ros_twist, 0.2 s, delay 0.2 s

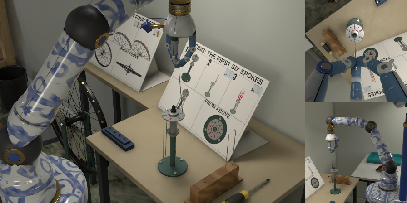R 546 -49 1207, 1 0 -100, 88 48 1, 0, tips 0 -9 146, 7 4 147, -7 4 147. Base. Camera -248 -855 1778, 55 64 -53, 75 -66 -1

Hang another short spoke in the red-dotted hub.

twist: {linear: {x: 0.012, y: -0.009, z: -0.146}, angular: {x: 0.00, y: 0.00, z: 0.00}}
gripper: {position: 0.000}
thumb: {thumb_x: 0.000, thumb_y: 0.000, thumb_z: 0.000}
index: {index_x: 0.000, index_y: 0.000, index_z: 0.000}
middle: {middle_x: 0.000, middle_y: 0.000, middle_z: 0.000}
cmd_vel: {linear: {x: 0.000, y: 0.000}, angular: {z: 0.00}}
